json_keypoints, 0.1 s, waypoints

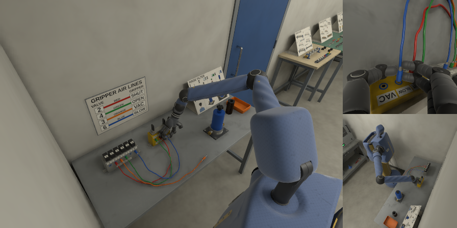R 788 -326 52, 7 49 -87, 4 87 49, 6, tips 0 -16 158, 15 12 160, -15 14 160. Base. Camera 80 354 1098, 53 -56 -64, -73 -68 -1
{"arm": {"points": [779.5, -384.7, 156.4, 787.2, -337.0, 45.8, 788.3, -314.4, 58.7], "thumb": [0.0, -15.6, 158.0], "index": [15.2, 11.9, 159.8], "middle": [-15.2, 14.1, 159.9]}, "base": [0.0, 0.0, 0.000]}

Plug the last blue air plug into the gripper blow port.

{"arm": {"points": [792.1, -387.4, 157.7, 800.0, -336.7, 48.8, 801.1, -319.4, 58.7], "thumb": [0.0, 0.2, 147.9], "index": [15.2, -1.2, 152.6], "middle": [-15.2, -0.1, 152.6]}, "base": [0.1, 0.0, 0.001]}
